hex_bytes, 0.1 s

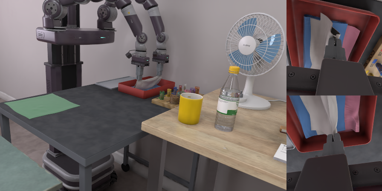R -2 322 1373, -1 100 0, 79 1 -62, 2. L 125 322 1529, 0 100 0, 78 0 -62, 2. Base. Camera 421, 2 30 95, 100 -7 0

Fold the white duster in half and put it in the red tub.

7F9859857800800800FFC7FF85E859800800800F47800800800
